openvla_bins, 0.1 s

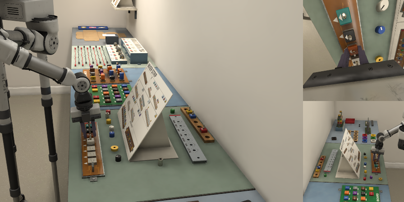R -250 133 1293, 8 91 42, 97 -16 16, 26. Base. Camera 670, 4 -92 -39

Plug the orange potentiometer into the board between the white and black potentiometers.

128 128 128 128 128 128 96 128 128 128
